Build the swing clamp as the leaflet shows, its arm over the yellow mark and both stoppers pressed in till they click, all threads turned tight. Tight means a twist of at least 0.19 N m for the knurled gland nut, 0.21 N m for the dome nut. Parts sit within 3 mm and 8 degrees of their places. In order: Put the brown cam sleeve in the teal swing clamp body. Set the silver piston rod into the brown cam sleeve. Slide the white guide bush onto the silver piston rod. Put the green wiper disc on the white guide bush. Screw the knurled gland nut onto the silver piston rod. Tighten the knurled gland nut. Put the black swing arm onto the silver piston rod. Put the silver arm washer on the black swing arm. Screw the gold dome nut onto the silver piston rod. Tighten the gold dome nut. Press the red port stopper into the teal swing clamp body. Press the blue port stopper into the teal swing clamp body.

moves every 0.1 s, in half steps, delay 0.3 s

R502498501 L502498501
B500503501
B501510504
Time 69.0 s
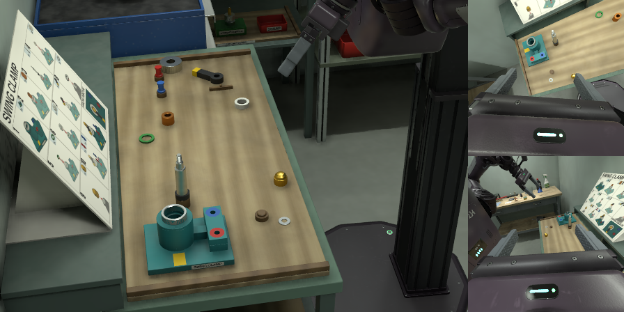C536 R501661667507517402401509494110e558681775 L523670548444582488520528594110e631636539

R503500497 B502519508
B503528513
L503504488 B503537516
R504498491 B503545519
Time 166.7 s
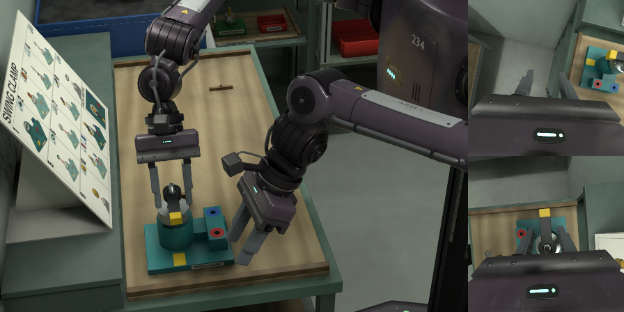C536 R470719513508588452401500484044e498648614 L499709470455588486471500596046e589642436

R580488537520478513500
R584512541522476513500
R589532542524476511500
R591542544523474509500
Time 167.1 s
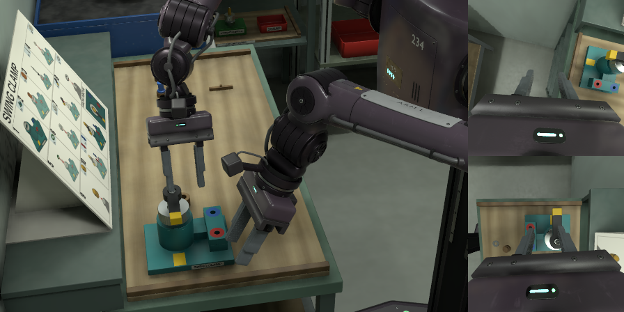C536 R478711516507592460403496475044e500641615 L499709470455588486471500596046e589642436

R591550544521474509500
R589554544521476507500
R584562541521476505500
R576570536521478505500
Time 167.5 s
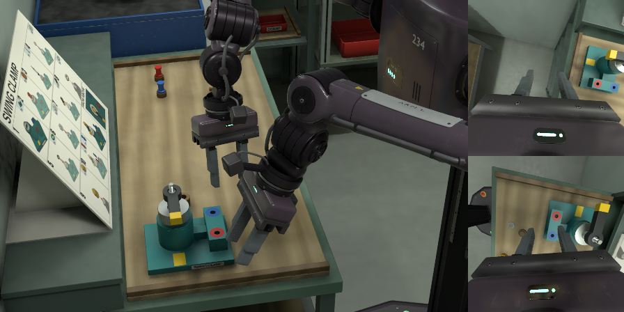C536 R500718526503598480411493454044e501637613 L499709470455588486471500596046e588642436

R560574528517482504500
R541570520510488503500
R524556513506492501500
R511538507
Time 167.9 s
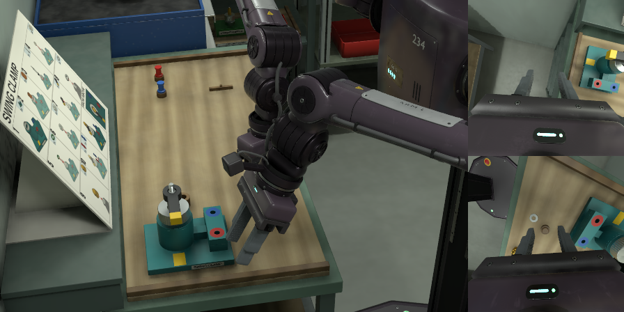C536 R516731534501600494420497440044e501640607 L499709471455588486471500596046e588642436

R503520504
R503506504500500500500
hold
hold
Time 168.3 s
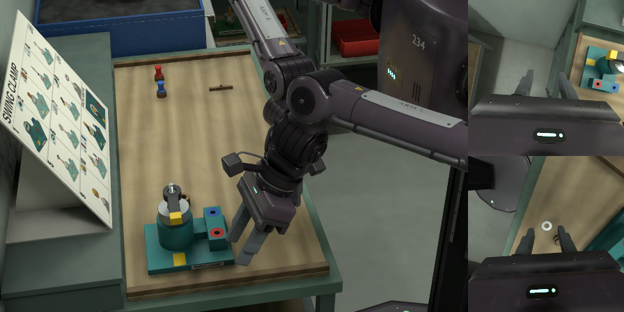C536 R522744536500600500424500435044e500645600 L499709470455588486471500596046e588642436

R498512500
R498526500500500500460
R500526502500500500460
R500518502500500500460
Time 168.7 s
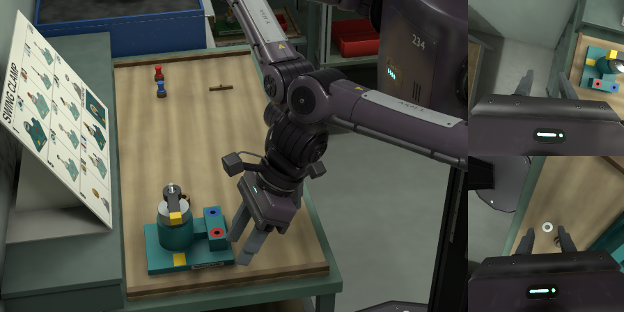C536 R522745536500600500424500435044e500646600 L499709470455588486471500596046e588642436

R500508502
R502502502500500500472
hold
hold
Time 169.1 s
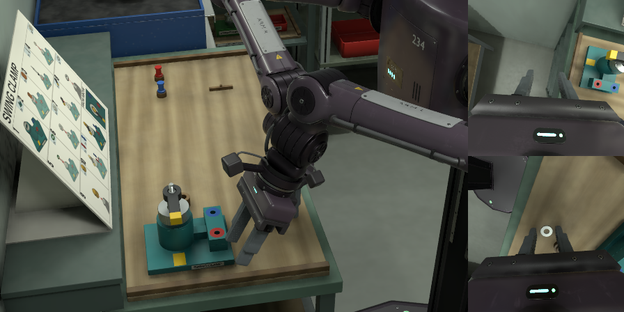C536 R521750536500600500424500435023e499649599 L499709470455588486471500596046e588642436

hold
hold
R503490504
R500478502
R492454499496506503500
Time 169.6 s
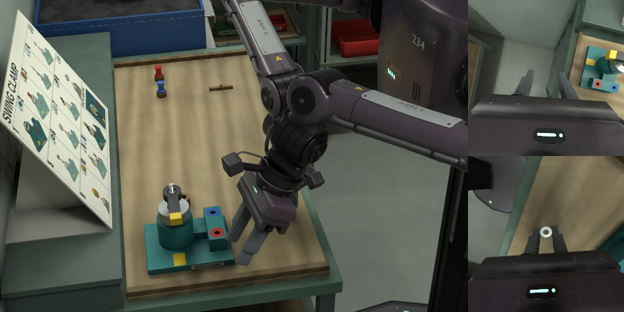C536 R521750536500600500424500435022e499649599 L499709470455588486471500596046e588642436

R481436497495512505500
R460424487487518510500e507456533
R441422480478524517500
R440434478471528522500
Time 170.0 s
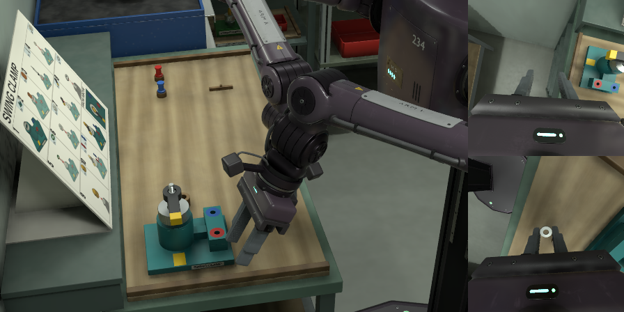C536 R519741535498600498421497438022e500644602 L499709470455588486471500596046e588642436

R443450480469532521500
R432452479471540512500
R420448475478548501500
R414448474490548489500
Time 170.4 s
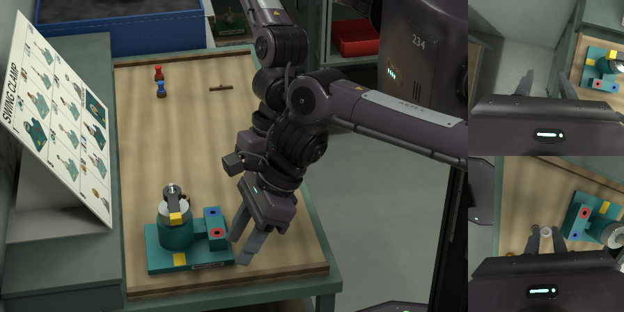C536 R506727530482596480412475459022e501638612 L499709470455588486471500596046e588642436

R416454477503544479500e507476463
R423462483514538474500e517458431
R431466485522532473500e527454401
R440470486523528475500e535464386
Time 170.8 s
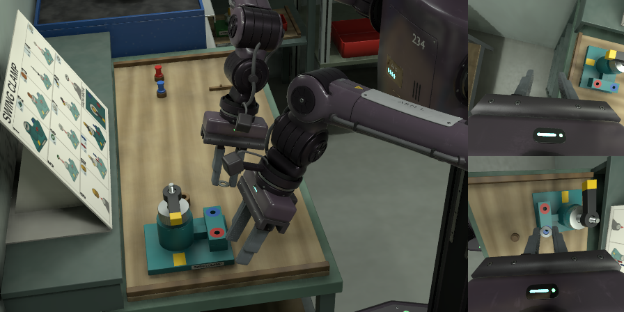C536 R488716525481596480402480494022e502635611 L499709471455588486471500596046e588642436

R444476488519524479500e540480383
R456490492510518488500e530498413
R473502494504510497500e514512456
R488506502500504500500e503512479
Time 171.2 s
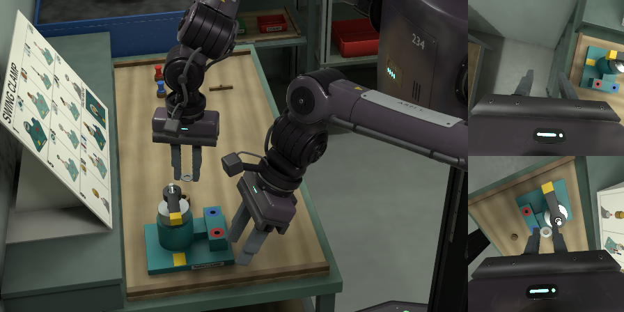C536 R473710521499600499401499515022e509627589 L499709470455588486471500596046e588642436

R497504505
hold
hold
hold
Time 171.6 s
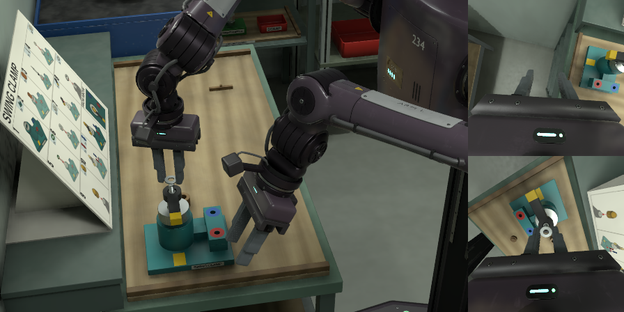C536 R469711520500600500402500519022e511628583 L499709471455588486471500596046e588642436

hold
R502502502
R502506502
R502508502
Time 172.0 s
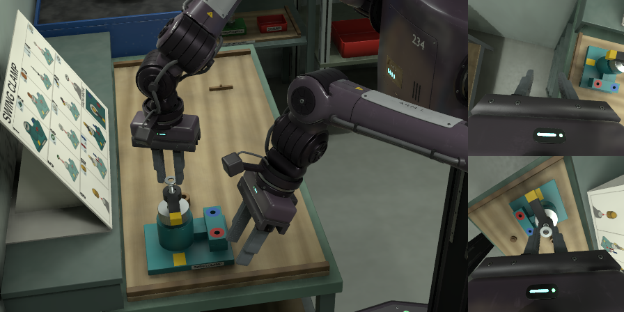C536 R469711520500600500402500519022e511628583 L499709470455588486471500596046e588642436

R503508504
R503510504500500502500
R501510504500500502522
R503512504
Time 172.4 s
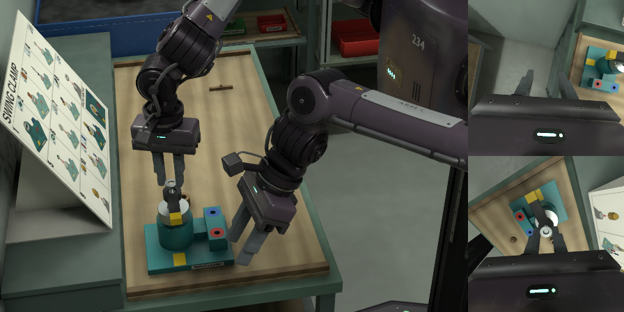C536 R469713520500600500402500519022e510629583 L499709470455588486471500596046e588642436

R503514504
R503510504
hold
hold
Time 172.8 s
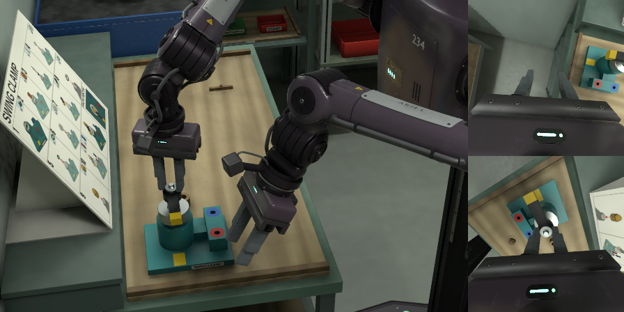C536 R469716520500600500402500519028e510630583 L499709470455588486471500596046e588642436

hold
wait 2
R509492521498498500500
R518486542496494503504
R530490554493490509500
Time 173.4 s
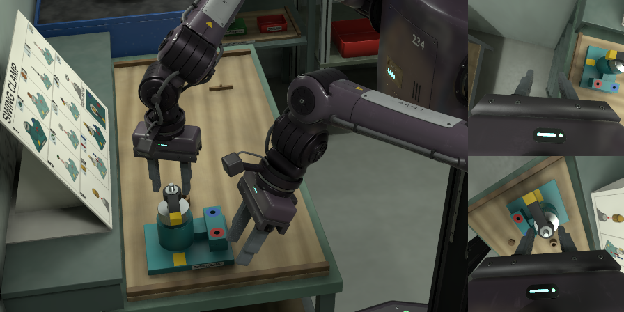C536 R469716520500600500402500519044e510631583 L499709470455588486471500596046e588642436

R538498555486488516500
R537504545481486523500
R531508532480486527500
R532512528482484527500
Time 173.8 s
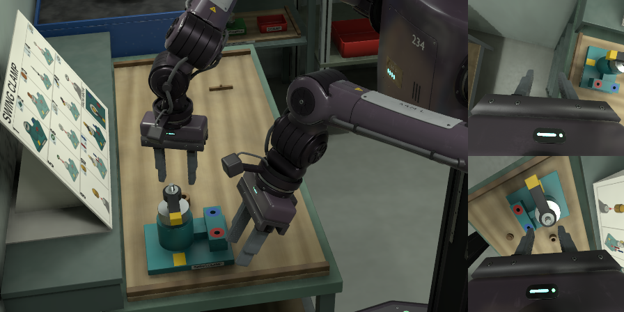C536 R474715528495600496401495514044e506626602 L499709470455588486471500596046e588642436

R539516533484482527500
R555528547491478519500
R571536559500474514500e509506551
R578540564509472507500
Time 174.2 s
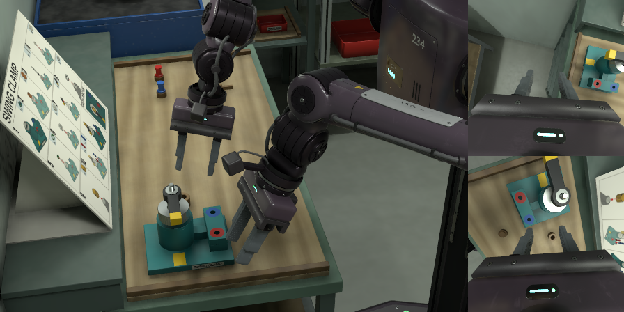C536 R481717536476595480403476504048e507627622 L499709470455588486471500596046e588642436

R579540562514474498500
R570538555520478487500
R559534548526482480500
R556528543525484476500
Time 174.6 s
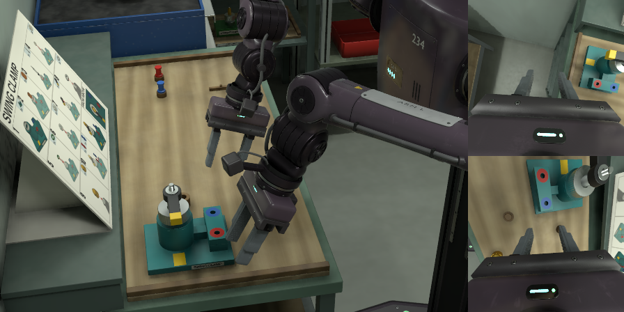C536 R494724546471593475406468488048e508628630 L499709471455588486471500596046e588642436

R556526543525486474500e494500483
R557528547521486477500e496502484
R555528547516488484500
R546522538509490491500
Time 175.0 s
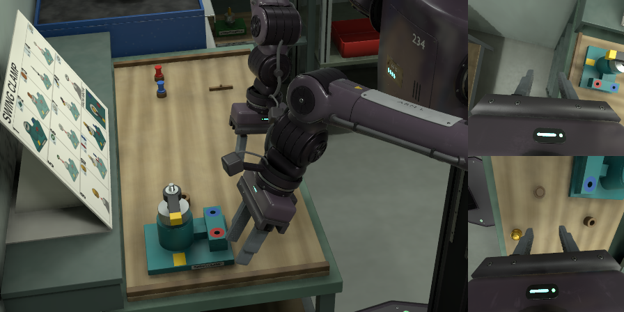C536 R507732557486598488406483469048e508629631 L499709471455588486471500596046e588642436

R532514526
R518508514500498500500
hold
hold
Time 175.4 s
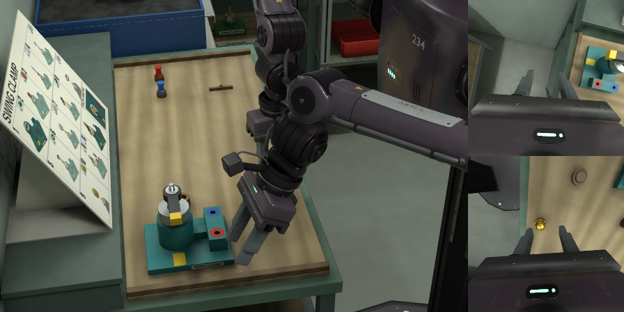C536 R519738567500600500409500459048e507630630 L499709471455588486471500596046e588642436

hold
hold
hold
R500498500
hold
